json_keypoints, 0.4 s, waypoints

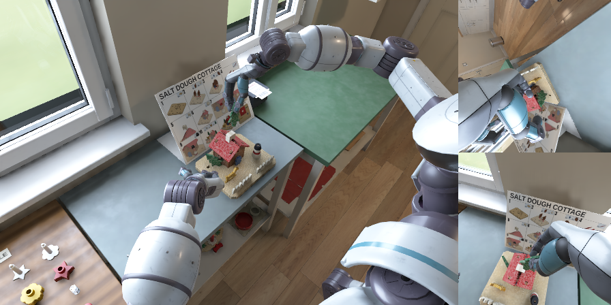R 746 -96 241, -26 35 -90, 96 -1 -29, 2, tips 23 49 152, 30 72 153, 6 72 152. L 666 153 155, 84 -37 -40, 53 71 47, 33, tips 24 -21 138, 24 -95 139, 9 -54 93. Base. Camera 226 533 926, 42 -50 -75, -72 -69 6
{"right": {"points": [777.3, -137.8, 348.8, 735.1, -95.8, 244.0, 756.4, -96.1, 237.7], "thumb": [23.2, 49.4, 152.0], "index": [29.9, 72.4, 153.5], "middle": [6.0, 71.7, 152.3]}, "left": {"points": [564.9, 197.5, 202.4, 679.8, 171.9, 167.3, 651.8, 134.4, 142.7], "thumb": [24.0, -21.0, 137.9], "index": [23.8, -94.6, 139.3], "middle": [8.8, -54.0, 92.5]}, "base": [0.0, 0.0, 0.000]}

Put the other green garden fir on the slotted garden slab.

{"right": {"points": [782.0, -182.1, 306.4, 744.5, -150.9, 196.3, 763.9, -150.1, 191.8], "thumb": [25.8, 68.7, 144.7], "index": [29.7, 58.6, 148.5], "middle": [6.6, 64.4, 148.9]}, "left": {"points": [565.2, 197.5, 202.3, 680.3, 172.2, 167.3, 652.0, 134.3, 142.3], "thumb": [23.9, -20.9, 137.9], "index": [23.8, -94.5, 139.3], "middle": [8.8, -54.7, 91.8]}, "base": [0.0, -0.2, 0.000]}
